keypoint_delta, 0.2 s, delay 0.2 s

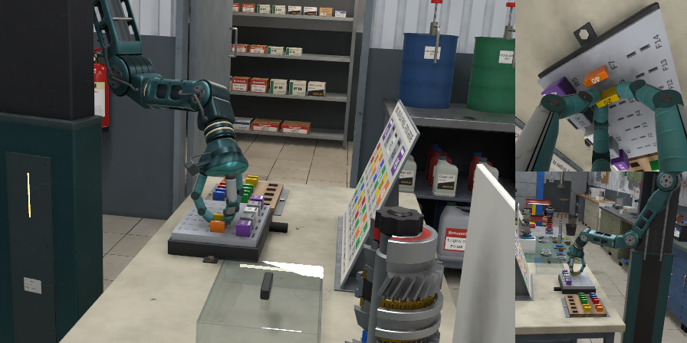R -46 410 1238, 7 100 0, -38 2 92, 17, tips 0 -10 152, 25 14 151, -10 6 152. Base. Camera 480, 1 25 97, 100 -5 0

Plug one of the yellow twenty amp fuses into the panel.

R494513501505498514516498485t499522487i475487488m528480476 B500500500
